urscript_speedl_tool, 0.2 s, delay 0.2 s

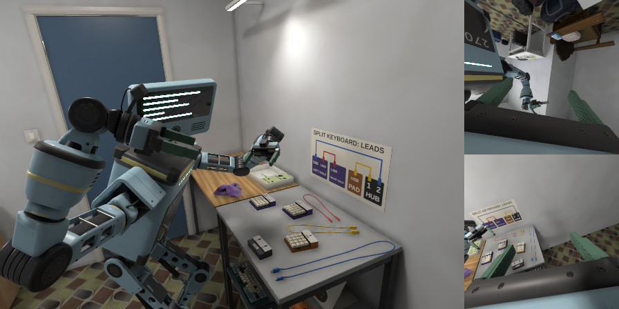R -105 147 540, 89 42 18, 20 -1 -98, 110. L 81 356 975, -47 31 -82, 85 -10 -52, 110. Base. Camera 738, -2 31 95, 100 7 0

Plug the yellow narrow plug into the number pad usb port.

speedl(in_tool([0.000, 0.000, 0.000, 0.00, 0.00, 0.00]), a=5) # right
rq_move(0) # right
speedl(in_tool([0.000, 0.000, 0.000, 0.00, 0.00, 0.00]), a=5) # left
rq_move(0) # left
set_base([0.078, -0.052, -0.28])
